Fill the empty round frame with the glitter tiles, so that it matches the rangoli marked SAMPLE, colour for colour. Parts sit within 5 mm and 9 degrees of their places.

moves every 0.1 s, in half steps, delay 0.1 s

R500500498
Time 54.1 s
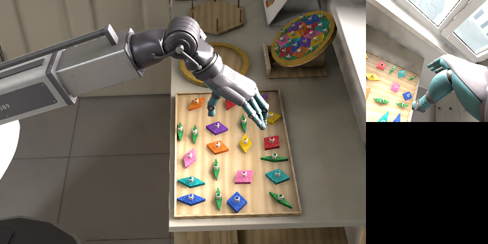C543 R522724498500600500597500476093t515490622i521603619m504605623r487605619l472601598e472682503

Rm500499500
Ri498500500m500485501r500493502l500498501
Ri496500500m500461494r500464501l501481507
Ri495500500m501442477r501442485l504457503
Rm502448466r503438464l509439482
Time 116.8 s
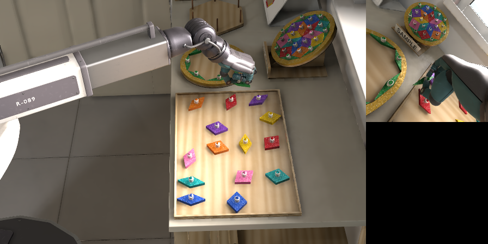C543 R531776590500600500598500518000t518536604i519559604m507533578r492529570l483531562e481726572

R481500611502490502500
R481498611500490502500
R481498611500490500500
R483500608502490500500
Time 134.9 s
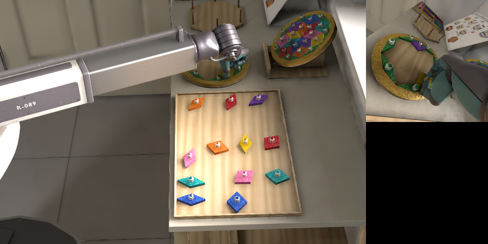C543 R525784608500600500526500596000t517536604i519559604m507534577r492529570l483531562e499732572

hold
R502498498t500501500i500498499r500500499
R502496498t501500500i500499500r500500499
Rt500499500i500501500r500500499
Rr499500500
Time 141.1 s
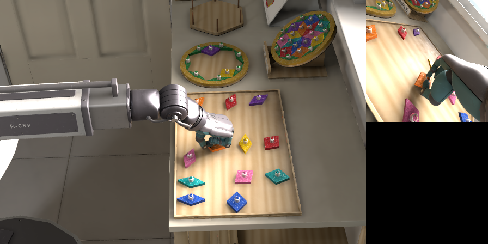C543 R512781532500600500594500534000t518536604i519558604m507533578r492529571l483531563e462730518

R501482536502528502500
R499490554500534500500
R498494570500536500500
R498498576500536500500
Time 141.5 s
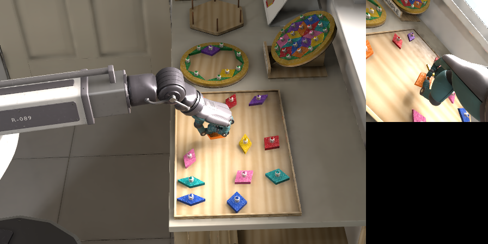C543 R512777540500600500599500517000t518536604i519558604m507533578r492529571l483531563e461726528

R500500580500536500500
R498500580500536500500
R498500578500534500500
R498500578500534500500
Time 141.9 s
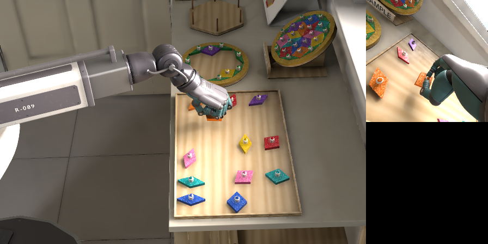C543 R511776557500600500600500490000t518536604i519558604m507533578r492529571l483531563e460726548

R498500578500536500500
R498500580502536500500
R498500580502536500500
R498500578500536500500
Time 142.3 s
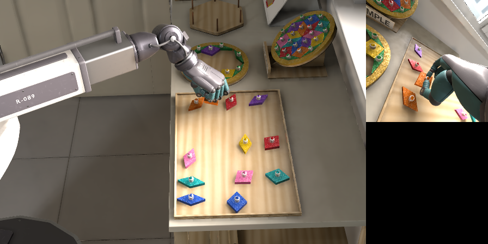C543 R511776573500600500594500465000t518536604i519558604m507533578r492529571l483531563e461726569

R500498580500536500500
R500498580500534502500
R500500580500534502500
R498502572502536500500
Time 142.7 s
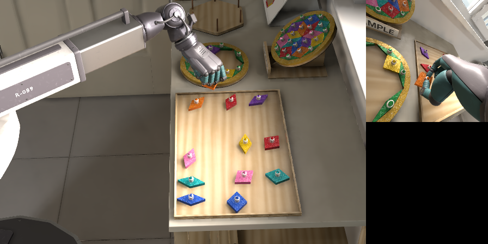C543 R511776591500600500581500442000t518536604i519558604m507533578r492529571l483531563e465726590

R498508564502536500500
R499510548500530502500
R501508532500524502500
R500504518500516500500
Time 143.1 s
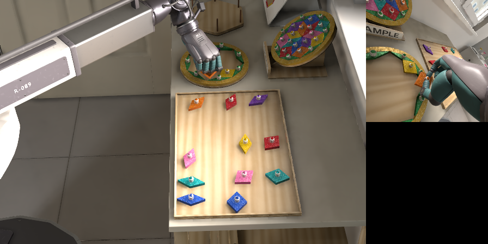C543 R510778604500600500564500423000t518536604i519558604m507533578r492529571l483531563e470727608

hold
hold
hold
hold
